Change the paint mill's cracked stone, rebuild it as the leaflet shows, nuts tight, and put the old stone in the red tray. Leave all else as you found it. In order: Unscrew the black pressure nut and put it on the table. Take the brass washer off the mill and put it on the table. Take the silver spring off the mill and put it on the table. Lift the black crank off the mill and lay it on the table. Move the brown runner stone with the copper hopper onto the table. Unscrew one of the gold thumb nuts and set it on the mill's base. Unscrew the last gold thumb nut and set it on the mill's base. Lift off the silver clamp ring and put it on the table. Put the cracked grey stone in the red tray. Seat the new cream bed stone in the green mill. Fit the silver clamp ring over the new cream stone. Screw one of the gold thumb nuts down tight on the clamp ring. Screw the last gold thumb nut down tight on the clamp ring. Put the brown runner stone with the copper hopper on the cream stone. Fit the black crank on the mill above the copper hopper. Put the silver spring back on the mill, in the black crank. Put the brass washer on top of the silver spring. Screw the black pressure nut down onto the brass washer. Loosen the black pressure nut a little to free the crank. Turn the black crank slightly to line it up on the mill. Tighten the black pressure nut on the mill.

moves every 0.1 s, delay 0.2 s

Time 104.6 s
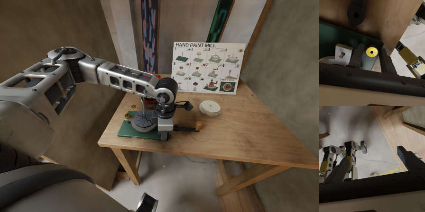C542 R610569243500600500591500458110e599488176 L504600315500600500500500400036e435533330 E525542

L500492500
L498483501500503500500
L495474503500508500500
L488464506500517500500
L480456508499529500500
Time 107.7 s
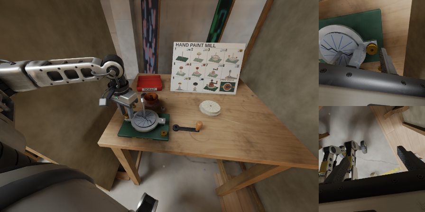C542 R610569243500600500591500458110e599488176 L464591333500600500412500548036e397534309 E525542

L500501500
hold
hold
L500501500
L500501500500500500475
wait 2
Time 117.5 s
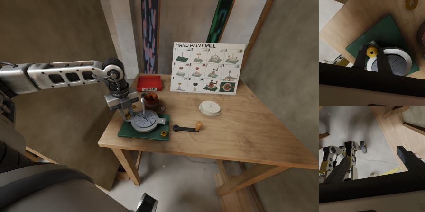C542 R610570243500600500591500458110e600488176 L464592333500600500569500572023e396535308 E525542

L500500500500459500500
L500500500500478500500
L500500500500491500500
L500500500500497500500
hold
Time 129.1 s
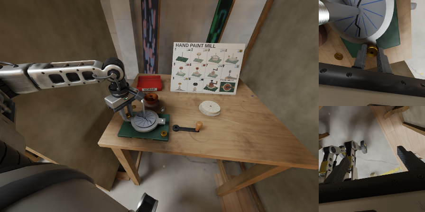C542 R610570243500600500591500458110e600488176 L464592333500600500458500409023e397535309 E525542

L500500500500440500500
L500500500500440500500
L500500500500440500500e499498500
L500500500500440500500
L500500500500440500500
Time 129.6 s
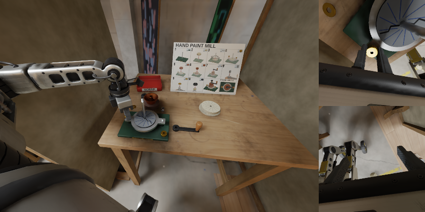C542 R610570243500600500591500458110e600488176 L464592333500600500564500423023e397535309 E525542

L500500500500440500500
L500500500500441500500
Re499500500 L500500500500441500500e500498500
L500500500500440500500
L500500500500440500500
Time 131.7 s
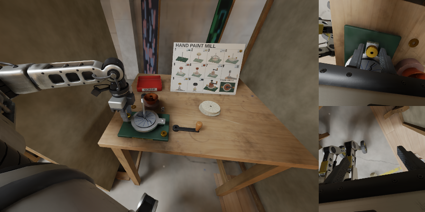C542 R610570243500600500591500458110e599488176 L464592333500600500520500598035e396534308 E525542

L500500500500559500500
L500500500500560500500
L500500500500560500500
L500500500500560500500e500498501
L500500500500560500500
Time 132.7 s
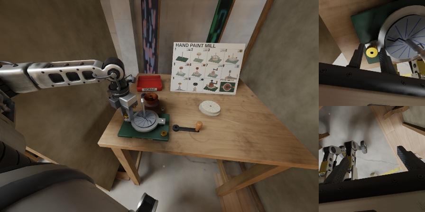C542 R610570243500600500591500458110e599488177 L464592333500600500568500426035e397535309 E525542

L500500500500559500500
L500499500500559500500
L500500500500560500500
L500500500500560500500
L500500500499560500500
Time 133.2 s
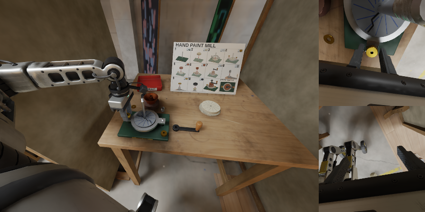C542 R610569243500600500591500458110e599488176 L464591333500600500463500407035e397534309 E525542

L500500500499559500500e499498500
L500500500500559500500
L500500500500560500500
L500501500500560500500
L500500500500560500500
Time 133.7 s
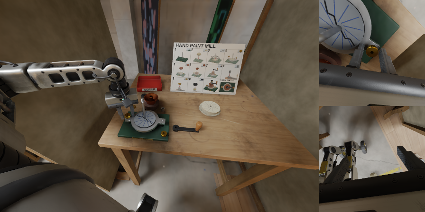C542 R610570243500600500591500458110e600488177 L464592333500600500400500493035e397535309 E525542

L500500500500556500500
Re499500500 L500500500500540500500e500497500
L500500500500523500476
L500499500500510500500
hold
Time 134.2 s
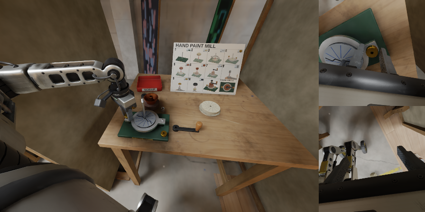C542 R610570243500600500591500458110e599488177 L464592333500600500435500576035e396534308 E525542

hold
L500500500500495500500
L500500500500475500500
L500500500500453500500
L500500500500442500500
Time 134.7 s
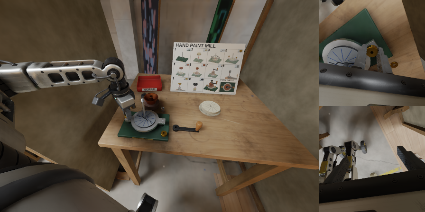C542 R610570243500600500591500458110e599488177 L464592333500600500433500574023e396534308 E525542

L500500500500440500500
L500500500500441500500
L500500500500441500500e500498501
L500500500500440500500
L500500500500440500500
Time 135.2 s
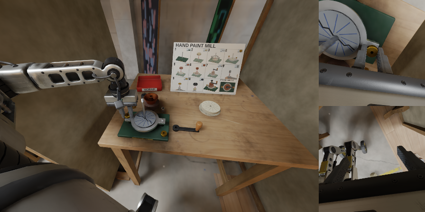C542 R610570243500600500591500458110e599488177 L464592333500600500403500477023e397535309 E525542

L500500500500440500500
L500500500500440500500
L500500500500440500500e500498501
L500500500500440500500
L500500500500440500500
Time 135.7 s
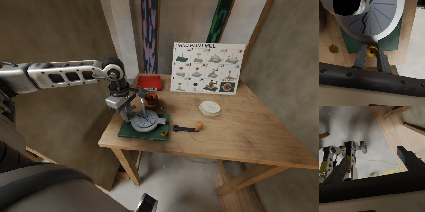C542 R610570243500600500591500458110e600488177 L464592333500600500479500402023e397535309 E525542

L500500500500441500500
L500500500500441500500
L500500500500440500500e500498501
L500500500500440500500
L500500500500440500500
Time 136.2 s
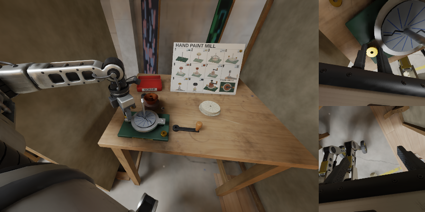C542 R610570243500600500591500458110e600488177 L464592333500600500579500439023e396535308 E525542

L500500500500440500500
L500500500500440500500
L500500500500441500500
L500500500500441500500e500498501
L500499500500440500500
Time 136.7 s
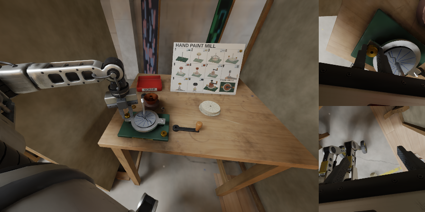C542 R610570243500600500591500458110e600488177 L464592333500600500589500545023e396535308 E525542

L500498500500443500500
L500498500500460500500
L500498500500478500500
L500498500500490500500
hold
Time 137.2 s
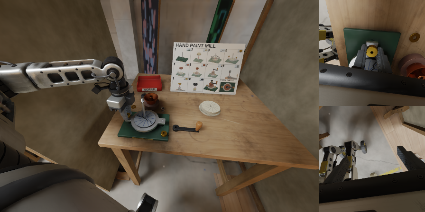C542 R610570243500600500591500458110e599488177 L464591333500600501518499598023e396535308 E525542

hold
hold
L500495500
L500490500500502500500
L500490504500513500500
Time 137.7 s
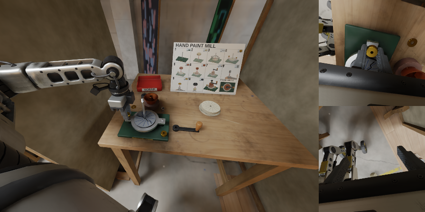C542 R610570243500600500591500458110e599488177 L464590333500600500512500599023e396535308 E525542

L500493508500526500500
Re499500500 L499499512500538500500e503497503
L498505515500547500500e504498504
L499508517500551500500e504501504
L499511517500552500500e505502505
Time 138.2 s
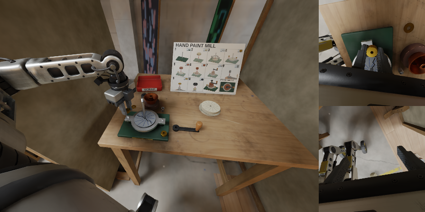C542 R610569243500600500591500458110e599488177 L464588338500600500562500578023e397533309 E525542

L499516516500552500500
L499520515501548500500
L499521510501532500500
L499518504500515500500
L499513501500505500500
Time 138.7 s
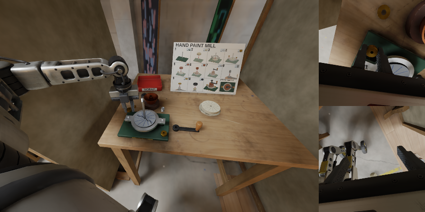C542 R610569243500600500591500458110e599488177 L464597346500600500600500505023e400536312 E525542

L500507500
L500503500
hold
hold
L500500500500500500513
hold
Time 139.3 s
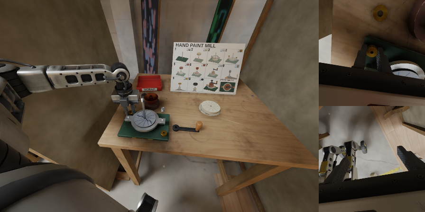C542 R610569243500600500591500458110e599488177 L463600346500600500600500500023e400537312 E525542

hold
hold
L500497500
L500492500
L500483500
L501471500500501500500
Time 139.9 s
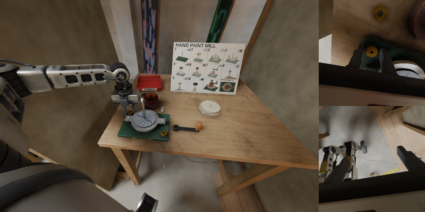C542 R610569243500600500591500458110e599488177 L463600346500600500600500500036e400536312 E525542

L502459499500503500500
L504450498500505500500
L509446496500510500508e508483506
L515445494500517500500
L522451491500526500500
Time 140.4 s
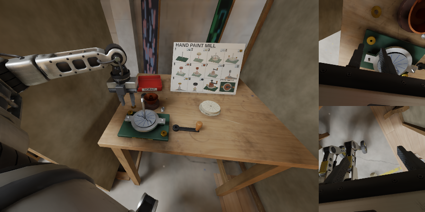C542 R610569243500600500591500458110e599488177 L465579345500600500600500494041e401531313 E525542

L529461487499536501500
L535476485499543501500
L539493483500546500500
L540509483500548500500
L540522483500548500500e530504515
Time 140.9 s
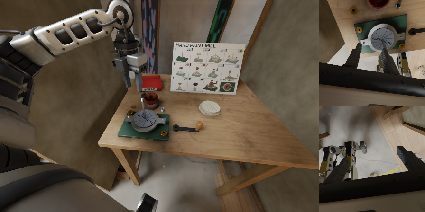C542 R610570243500600500591500458110e599488177 L480559339500600500577500437044e415524322 E525542

L537533484499545499500e526508512
L533541485499541499500
L526543489500532500500
L517540492500521500500
L510532496500512499500
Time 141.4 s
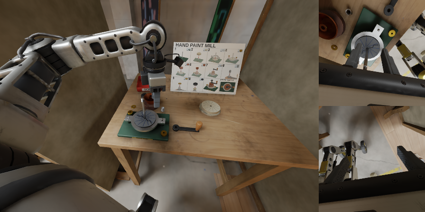C542 R610569243500600500591500458110e599488177 L499574330499600500505500400044e429530328 E525542

L504521498500505499500
L501511499
L500504500
hold
L500500500500500500500
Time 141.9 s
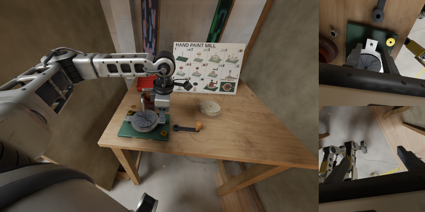C542 R610569243500600500591500458110e599488177 L503587328500600500489500401044e431535329 E525542

hold
L500502500
L500506500
L500512500
L500517501
L500516501
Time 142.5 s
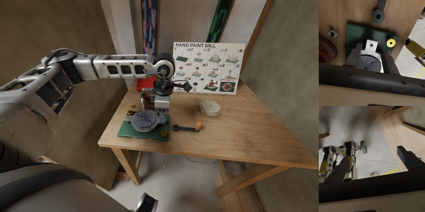C542 R610569243500600500591500458110e599488177 L503589328500600500489500401044e431536329 E525542

L500512500
L500507500
L500504500
L500503500
hold
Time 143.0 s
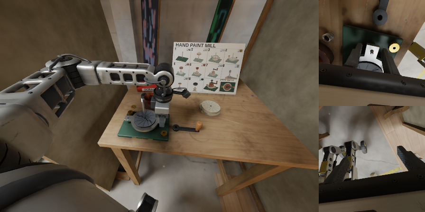C542 R610569243500600500591500458110e599488177 L503595329500600500489500401044e431539329 E525542

L500500500
L500499500501500499471
hold
L500500500500500500500
hold
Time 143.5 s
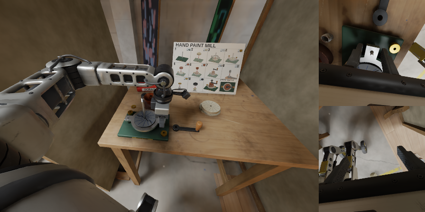C542 R610569243500600500591500458110e599488177 L503596328500600500489501401027e431539329 E525542

hold
hold
L500494500
L500486500
L500473500
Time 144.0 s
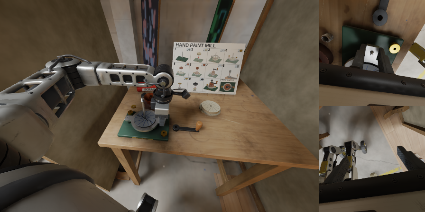C542 R610569243500600500591500458110e599488177 L503595328500600500489500401028e431539329 E525542

L500463500
L500457500
L500455500e503476500
L500455500
L500456500500501501500
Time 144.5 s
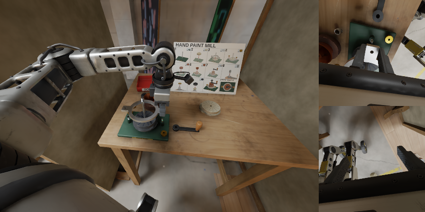C542 R610569243500600500591500458110e599488177 L503575328501600500489500401028e431530329 E525542

L502459501500503501500
L504465503500508500500e507477498
L509481507500519500500e509483499
L514498511500530500500e514496502
L519518514500539501500e517509505
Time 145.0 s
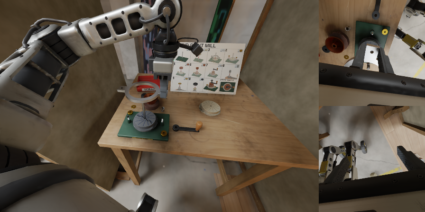C542 R610569243500600500591500458110e599488177 L505556330501600500474500403028e435519328 E525542

L522533517500546501500
L523545518500549500500
L523552518501549500500
L522556516501547500500
L520557515501543500500
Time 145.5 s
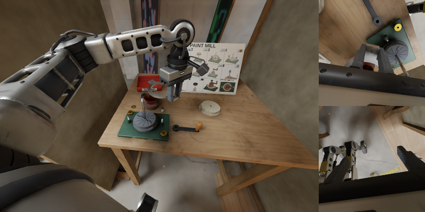C542 R610569243500600500591500458110e599488177 L517575339500600499410500456028e446529331 E525542

L515553512501534499500
L511546509501524499500
L506535505501513500500
L503524502501505500500
L501514501
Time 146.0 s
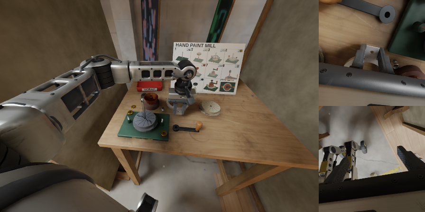C542 R610569243500600500591500458110e599488177 L524601344500600499401500510028e454541331 E525542

L500507500
L500502500
hold
hold
L500501500500500500516
hold
